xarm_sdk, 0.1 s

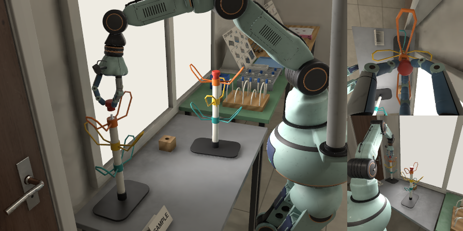R 618 207 398, 12 18 -98, 75 -66 -3, 29, tips 0 -22 146, 20 11 145, -20 11 146. Base. Camera 218 1193 830, 18 -89 -43, -98 -18 -4
arm.set_servo_cartesian([618.5, 206.7, 398.3, -178.2, -12.6, 48.0])
arm.set_gripper_position(174)
arm.move_thumb(0.0, -22.0, 145.6)
arm.move_index(19.7, 10.9, 145.4)
arm.move_middle(-20.0, 11.3, 145.6)
base.move(0.0, 0.0, 0.0)

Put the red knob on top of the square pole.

arm.set_servo_cartesian([619.5, 206.6, 392.3, -177.8, -13.6, 47.9])
arm.set_gripper_position(85)
arm.move_thumb(0.0, -6.4, 138.6)
arm.move_index(4.7, 0.9, 137.4)
arm.move_middle(-3.3, -0.5, 136.1)
base.move(0.0, -0.1, 0.0)
